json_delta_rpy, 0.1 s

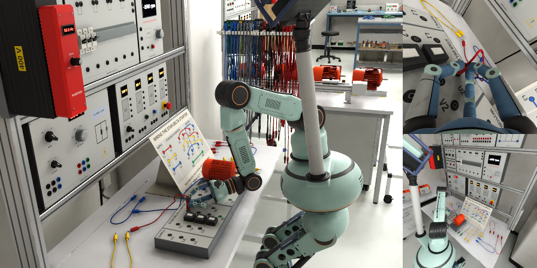R 338 375 83, 81 54 -22, 58 -80 19, 4, tips 0 -20 146, 5 0 147, -4 2 147. Base. Camera -196 1634 881, 33 -87 -36, -94 -34 -3

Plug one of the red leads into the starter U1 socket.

{"arm": {"position": {"x": 0.1, "y": 0.2, "z": -0.9}, "grip": 0.27, "thumb": {"thumb_x": 0.0, "thumb_y": 1.0, "thumb_z": -1.0}, "index": {"index_x": -1.0, "index_y": -0.1, "index_z": -1.0}, "middle": {"middle_x": 0.0, "middle_y": -0.1, "middle_z": -2.0}}}
